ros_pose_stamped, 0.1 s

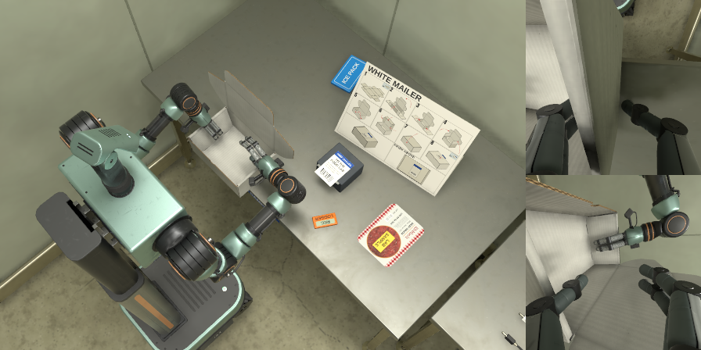R 459 11 951, 7 94 -33, 1 33 94, 72, tips 0 -45 146, 12 44 147, -12 44 147. L 449 213 835, 20 -20 -96, 3 98 -19, 31, tips 0 20 142, 12 -29 146, -12 -28 146. Base. Camera -24 -678 2672, 24 32 -92, 74 -67 -4
right_pose: {position: {x: 0.4587, y: 0.0107, z: 0.9513}, orientation: {x: 0.026, y: 0.815, z: 0.578, w: 0.025}}
right_gripper: {position: 0.0716}
right_thumb: {thumb_x: 0.0000, thumb_y: -0.0450, thumb_z: 0.1455}
right_index: {index_x: 0.0115, index_y: 0.0438, index_z: 0.1466}
right_middle: {middle_x: -0.0115, middle_y: 0.0438, middle_z: 0.1467}
left_pose: {position: {x: 0.4491, y: 0.2134, z: 0.8347}, orientation: {x: 0.006, y: 0.990, z: -0.099, w: 0.100}}
left_gripper: {position: 0.0309}
left_thumb: {thumb_x: 0.0000, thumb_y: 0.0198, thumb_z: 0.1423}
left_index: {index_x: 0.0115, index_y: -0.0288, index_z: 0.1464}
left_middle: {middle_x: -0.0115, middle_y: -0.0276, middle_z: 0.1461}
base: {forward: 0.0000, left: 0.0000, turn_left: 0.000}

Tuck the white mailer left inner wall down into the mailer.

right_pose: {position: {x: 0.4580, y: 0.0122, z: 0.9425}, orientation: {x: 0.028, y: 0.808, z: 0.588, w: 0.020}}
right_gripper: {position: 0.0803}
right_thumb: {thumb_x: 0.0000, thumb_y: -0.0537, thumb_z: 0.1442}
right_index: {index_x: 0.0115, index_y: 0.0435, index_z: 0.1464}
right_middle: {middle_x: -0.0115, middle_y: 0.0436, middle_z: 0.1464}
left_pose: {position: {x: 0.4495, y: 0.2162, z: 0.8322}, orientation: {x: 0.004, y: 0.992, z: -0.077, w: 0.096}}
left_gripper: {position: 0.0377}
left_thumb: {thumb_x: 0.0000, thumb_y: 0.0292, thumb_z: 0.1454}
left_index: {index_x: 0.0115, index_y: -0.0279, index_z: 0.1466}
left_middle: {middle_x: -0.0115, middle_y: -0.0277, middle_z: 0.1464}
base: {forward: -0.0001, left: 0.0001, turn_left: 0.000}
